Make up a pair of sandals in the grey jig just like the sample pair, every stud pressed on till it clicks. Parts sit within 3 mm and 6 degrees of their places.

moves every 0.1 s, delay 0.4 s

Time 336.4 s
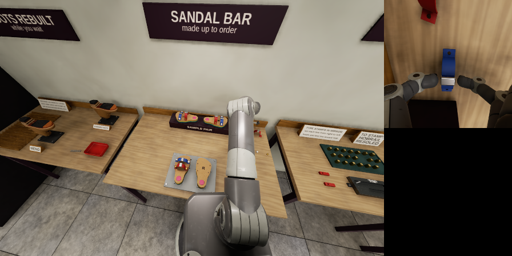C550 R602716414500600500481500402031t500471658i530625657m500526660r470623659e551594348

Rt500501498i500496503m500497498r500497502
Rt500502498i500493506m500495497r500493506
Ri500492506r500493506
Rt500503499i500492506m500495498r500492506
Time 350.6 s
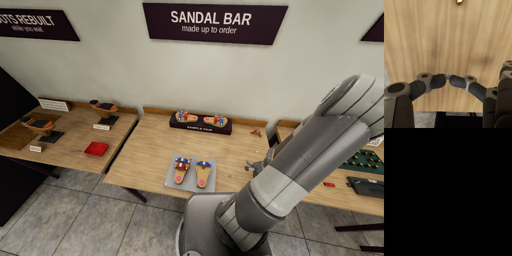C549 R595705316501600500518500598005t500484658i530610669m500513660r470606671e577541293

R452492521
R450494518
R449496515
R448498511
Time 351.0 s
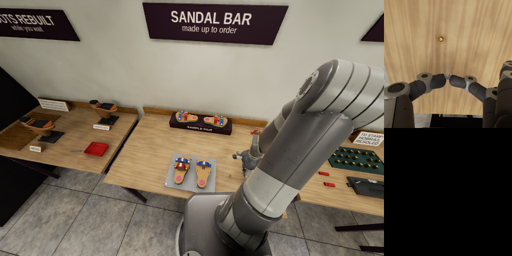C550 R575695330501600500518500598005t500484658i530610669m500513660r470606671e560535294

R447499508
R450503504
R456509501
R469513499
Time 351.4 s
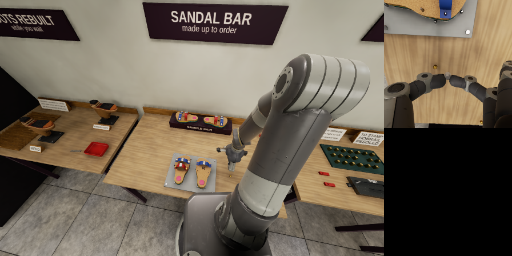C550 R556693337501600500518500598005t500484658i530610669m500513660r470606671e550534297

R485514499
R496511499
hold
hold
